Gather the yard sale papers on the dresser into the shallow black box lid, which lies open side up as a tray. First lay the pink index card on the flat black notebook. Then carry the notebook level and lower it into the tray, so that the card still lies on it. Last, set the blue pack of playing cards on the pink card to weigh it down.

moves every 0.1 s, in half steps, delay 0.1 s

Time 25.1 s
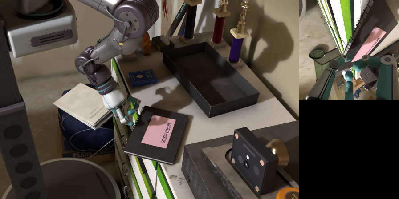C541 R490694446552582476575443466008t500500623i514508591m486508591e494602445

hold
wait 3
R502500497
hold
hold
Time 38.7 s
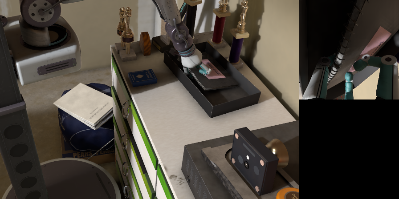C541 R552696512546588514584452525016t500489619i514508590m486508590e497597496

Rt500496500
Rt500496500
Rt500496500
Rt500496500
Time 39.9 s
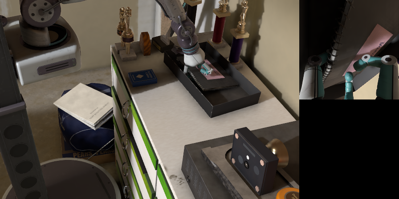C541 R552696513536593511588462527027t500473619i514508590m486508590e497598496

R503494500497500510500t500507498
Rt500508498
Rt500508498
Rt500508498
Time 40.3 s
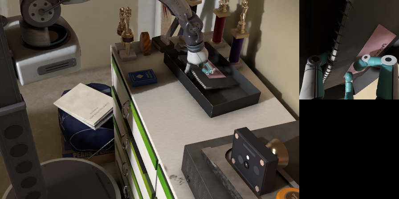C541 R553696513529595509591470528024t500478618i514508590m486508590e498600497

Rt500505498
Rt500496500
Rt500496500
Rt500496500
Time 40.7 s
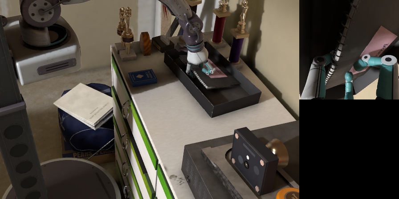C541 R553696513529595509591470528020t500483616i514508590m486508590e498600497

Rt500496500
hold
Rt500496500
Rt500496500
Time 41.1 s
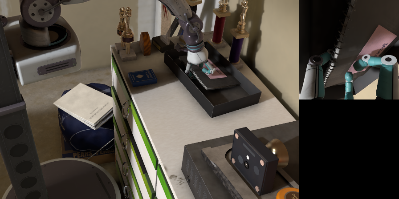C541 R553696513529595509591470528024t500476616i514508590m486508590e498600497

Rt500496500
Rt500496499
Rt500496499
Rt500496499
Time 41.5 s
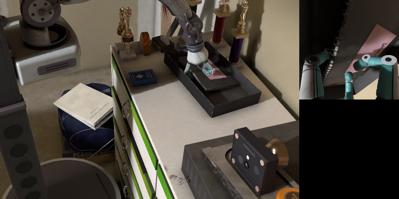C541 R553696513529595509591470528028t500471616i514508590m486508590e498600497

Rt500497499
Rt500497499
R498498499499500502500t500497499
R498500499497500508500
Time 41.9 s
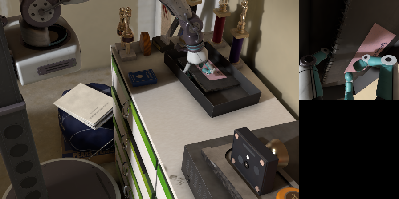C541 R553696513529595509591470528031t500466615i514508590m486508590e498600497

R498500499495500514500
R498500499494500518500t500501499
R497500498494500521500t500502499
R498500496496500519500t500504499
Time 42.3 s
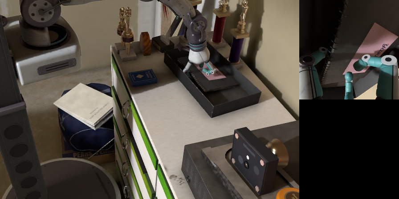C541 R553696513520598506593479529032t500464615i514508590m486508590e498604497

R500498497496500515500t500505499
R498498499498500509500t500505499
Rt500504499
hold
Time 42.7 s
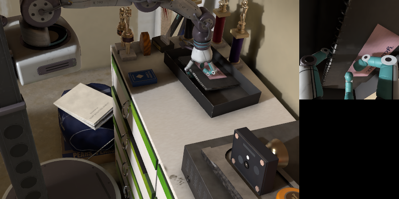C541 R552696513510599503595490529029t500469614i514508590m486508590e498612497

R500498497500500500500t500499499
Rt500497500
Rt500496500
Rt500492500
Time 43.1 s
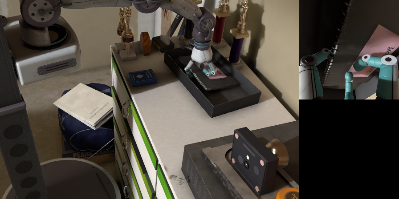C541 R552696513510600503595490529029t500469613i514508590m486508590e498612497

Rt500498501
Rt500500503
Rt500502503
Rt500502503
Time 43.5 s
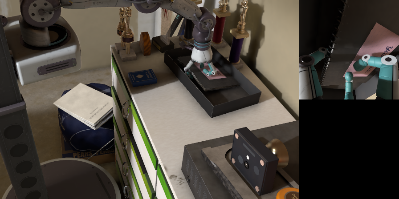C541 R552696513510600503595490529032t500465615i514508590m486508590e498612497

Rt500501503
Rt500498503
Rt500494502
Rt500489502
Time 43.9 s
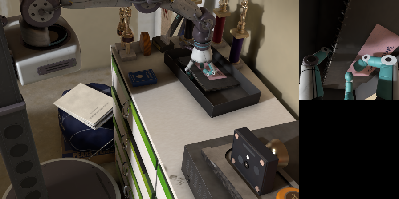C541 R552696513510600503595490529032t500465619i514508590m486508590e498612497

Rt500489501
Rt500489501
Rt500489500
Rt500490500
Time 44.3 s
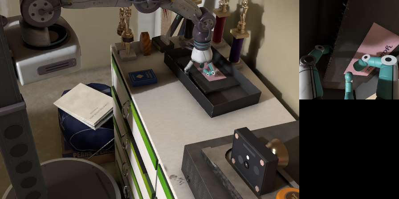C541 R552696513510600503595490529041t500452621i514508590m486508590e498612497

Rt500492500
R497498500500498500500t500491501
R494498505500486500500t500490501
R490498513497472500500t500492501
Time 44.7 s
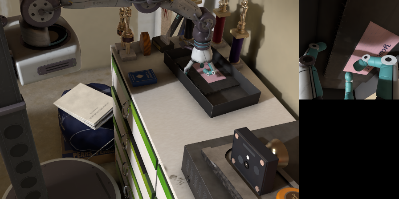C541 R552696513509600503595490530048t500441622i514508590m486508590e498612497

R488498519497458500500
R485500524494448501500t500500501
R482500524496444502500
R479502522496444502500
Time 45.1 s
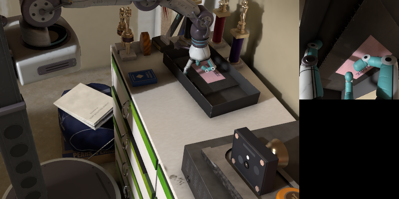C541 R550696517508600503583492556053t500433623i514508590m486508590e497612499

R477502518495446504500
R475502516495446504500
R472502514496444505500
R472502511495446506500
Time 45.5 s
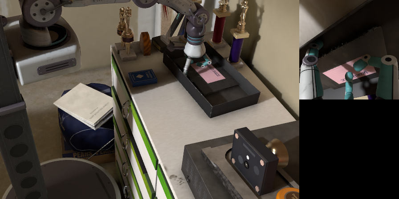C541 R546697521505600502554496584052t500435624i514508590m486508590e496611502

R476502509496456505500
R481500506498466503500
R489498502499480502500
hold
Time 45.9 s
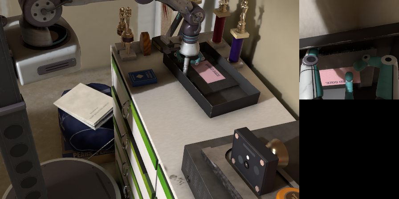C541 R540698524501600500523499597052t500435624i514508590m486508590e495609505

hold
R500500497
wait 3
R499500494
hold
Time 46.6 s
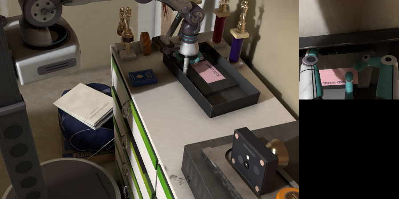C541 R540698524501600500520499598052t500435624i514508590m486508590e495609505

R500498497
hold
R500492500
R506480502
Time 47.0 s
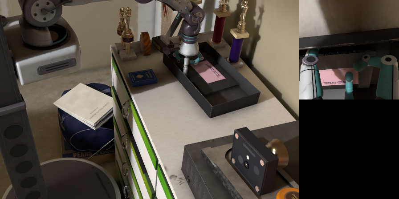C541 R540698523501600500520499598052t500435624i514508590m486508590e495609505

R509460502
R507434500
R495420496
R477418490
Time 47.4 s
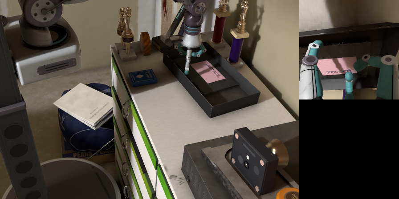C541 R542687524501600500520499598052t500435624i514508590m486508590e495603505

R452436484
R423468472499500502500
R404492465
R396500462499502502500
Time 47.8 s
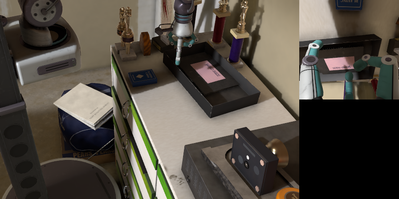C541 R530677520501600500520499598052t500435624i514508590m486508590e490584503

R395502463
R398506463
R411520468498500503500
R437544478
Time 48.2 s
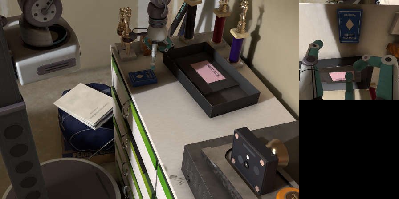C541 R508678513501600501521499598052t500435624i514508590m486508590e484570502

R464556485
R486552492
R495538496
hold
